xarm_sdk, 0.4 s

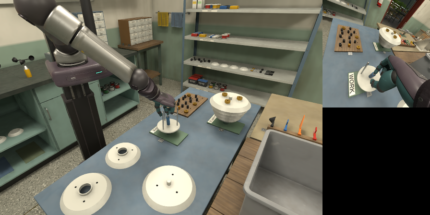R 455 260 128, -16 6 -98, 34 94 0, 9, tips 16 28 124, 16 62 124, 6 43 74, -10 40 66, -22 39 60. Base. Camera 1017 -152 577, -70 49 -51, 59 81 -3
arm.set_servo_cartesian([454.8, 259.6, 127.9, 179.9, -10.2, 159.9])
arm.set_gripper_position(82)
arm.move_thumb(15.6, 28.3, 123.8)
arm.move_index(15.8, 62.0, 124.0)
arm.move_middle(6.2, 43.2, 73.6)
arm.move_ring(-9.7, 40.4, 65.8)
arm.move_little(-21.7, 39.4, 59.6)
base.move(0.0, 0.0, 0.0)

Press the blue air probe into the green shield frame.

arm.set_servo_cartesian([453.8, 259.1, 116.3, 179.9, -10.2, 159.9])
arm.set_gripper_position(103)
arm.move_thumb(15.4, 28.2, 123.8)
arm.move_index(14.8, 67.6, 125.8)
arm.move_middle(6.5, 43.3, 73.3)
arm.move_ring(-9.7, 40.3, 65.8)
arm.move_little(-21.4, 39.3, 59.0)
base.move(-0.1, 0.1, 0.0)
